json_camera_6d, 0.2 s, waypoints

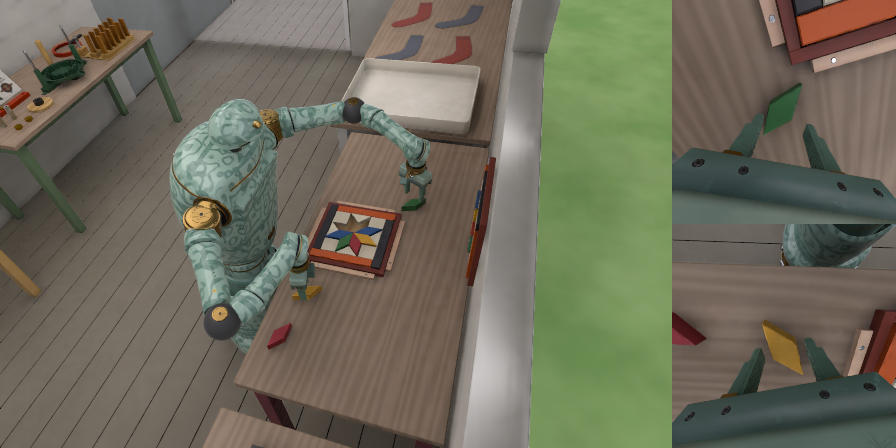R -101 205 1457, 8 67 74, 5 -74 67, 56. L 286 -109 1670, 9 67 74, -68 -50 53, 56. Base. Camera 1242, -9 -67 -74
{"right": {"position": [-0.101, 0.205, 1.457], "rotation": [-0.995, 0.019, 0.096, 0.050, -0.743, 0.667], "gripper": 0.056}, "left": {"position": [0.286, -0.109, 1.670], "rotation": [-0.726, 0.552, -0.410, -0.682, -0.503, 0.531], "gripper": 0.056}, "base": [0.000, 0.000, 0.000]}

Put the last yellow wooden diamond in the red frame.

{"right": {"position": [-0.100, 0.209, 1.461], "rotation": [-0.995, 0.022, 0.100, 0.051, -0.742, 0.668], "gripper": 0.056}, "left": {"position": [0.286, -0.109, 1.670], "rotation": [-0.726, 0.552, -0.410, -0.682, -0.502, 0.531], "gripper": 0.056}, "base": [0.000, 0.000, 0.000]}
